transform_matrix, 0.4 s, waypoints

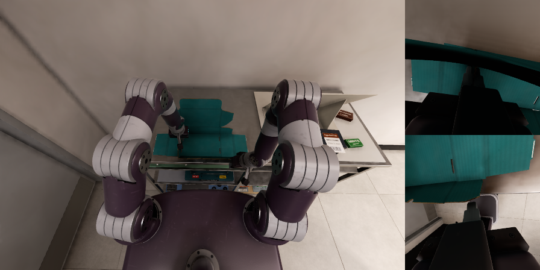R 316 -148 33, 21 32 -92, 7 -95 -31, 0. L 480 118 33, 22 0 -98, 0 -100 0, 6. Base. Head 0 57. Camera 12 -2 786, 54 0 -84, 0 -100 0
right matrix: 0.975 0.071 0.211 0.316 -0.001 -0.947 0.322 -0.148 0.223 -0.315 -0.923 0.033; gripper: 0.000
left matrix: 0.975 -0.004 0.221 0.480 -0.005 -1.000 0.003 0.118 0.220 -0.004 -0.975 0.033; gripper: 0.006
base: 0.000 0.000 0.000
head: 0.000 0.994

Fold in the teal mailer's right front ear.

right matrix: 0.985 0.055 0.162 0.381 -0.003 -0.942 0.337 -0.156 0.171 -0.332 -0.928 0.031
left matrix: 0.978 -0.006 0.210 0.479 -0.008 -1.000 0.005 0.118 0.210 -0.007 -0.978 0.029; gripper: 0.000
